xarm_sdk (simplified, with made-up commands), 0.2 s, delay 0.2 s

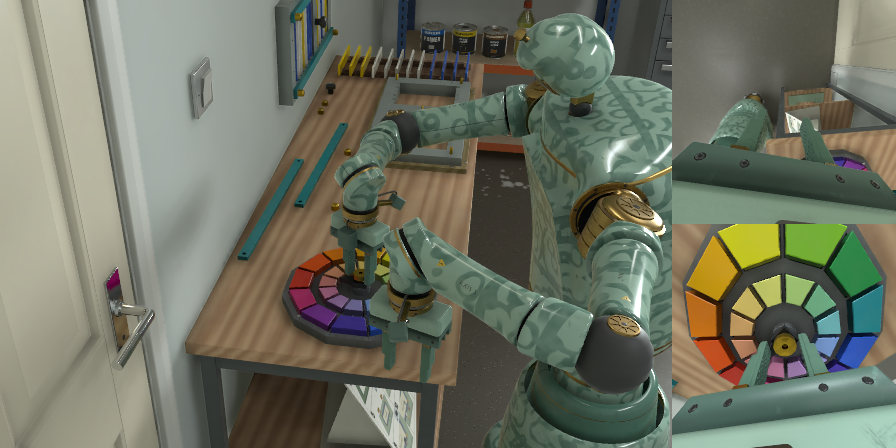R 497 -8 61, 0 0 -100, -72 69 0, 40. L 432 356 146, 0 0 -100, 87 -49 0, 48. Base. Camera 528 1282 973, 1 -85 -53, -100 -1 -1
right.set_servo_cartesian([497.2, -7.7, 60.6, 180.0, -0.2, -133.6])
right.set_gripper_position(311)
left.set_servo_cartesian([432.3, 356.2, 146.2, -180.0, 0.1, 60.8])
left.set_gripper_position(369)
base.move(0.0, 0.0, 0.0)

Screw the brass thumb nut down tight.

right.set_servo_cartesian([495.9, -8.1, 61.8, 179.7, 0.3, -116.9])
left.set_servo_cartesian([432.1, 356.2, 146.3, -180.0, 0.1, 60.8])
base.move(-0.1, 0.0, 0.0)
